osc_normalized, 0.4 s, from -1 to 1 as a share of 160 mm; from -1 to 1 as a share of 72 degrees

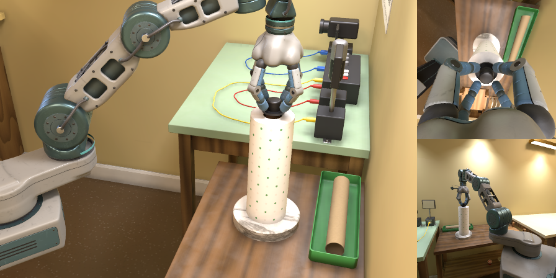R 641 -178 1106, 0 0 -100, 10 -100 0, 43, tips 0 -31 157, 31 0 157, 0 31 157, -31 0 157. Base. Camera -3 -954 1592, 45 74 -51, 85 -52 0

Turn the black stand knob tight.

[-0.001, -0.001, -0.006, 0.000, -0.001, 0.693, 0.46, 0.000, 0.000, 0.000, 0.000, 0.000, 0.000, 0.000, 0.000, 0.000, 0.000, 0.000, 0.000, 0.000, 0.000, 0.000]
